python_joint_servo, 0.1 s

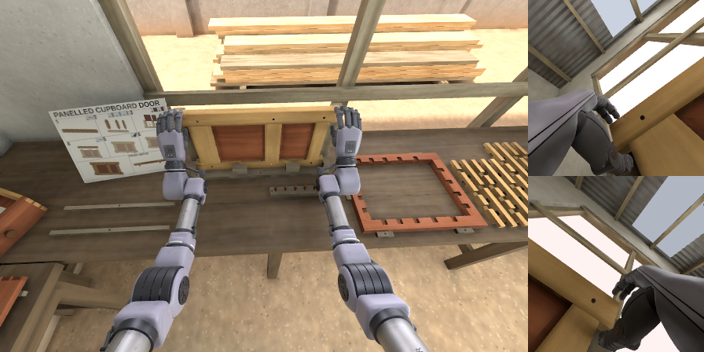R joints 43 1 43 0 42 0, 794 -281 291, 100 -1 1, -1 0 100, 63, tips 16 8 125, 24 85 126, 5 86 126, -14 85 122, -36 86 109. L joints 46 -3 37 1 44 -3, 807 244 290, 100 0 1, 1 0 -100, 62, tips 15 -8 124, 24 -85 125, 5 -86 125, -14 -86 122, -36 -86 109. Torso joints 428. Base. Head -3 54. Camera 233 -4 752, 59 -3 -81, -5 -100 0
right.servo_j([0.742, 0.015, 0.757, 0.005, 0.725, 0.009])
right.gripper.move(0.063)
right.move_thumb(0.016, 0.008, 0.125)
right.move_index(0.024, 0.085, 0.126)
right.move_middle(0.005, 0.086, 0.126)
right.move_ring(-0.014, 0.085, 0.122)
right.move_little(-0.036, 0.086, 0.109)
left.servo_j([0.801, -0.044, 0.653, 0.009, 0.769, -0.044])
left.gripper.move(0.062)
left.move_thumb(0.015, -0.008, 0.124)
left.move_index(0.024, -0.085, 0.125)
left.move_middle(0.005, -0.086, 0.125)
left.move_ring(-0.014, -0.086, 0.122)
left.move_little(-0.036, -0.086, 0.109)
torso.move(0.428)
base.move(0.000, 0.000, 0.000)
head.move(-0.053, 0.941)

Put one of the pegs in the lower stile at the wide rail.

right.servo_j([0.591, 0.018, 1.034, 0.010, 0.601, 0.006])
right.move_thumb(0.015, 0.007, 0.125)
right.move_ring(-0.014, 0.086, 0.122)
right.move_little(-0.036, 0.086, 0.110)
left.servo_j([0.723, -0.046, 0.796, 0.005, 0.704, -0.045])
left.move_thumb(0.015, -0.009, 0.124)
left.move_index(0.024, -0.086, 0.125)
left.move_ring(-0.014, -0.085, 0.122)
head.move(-0.056, 0.941)
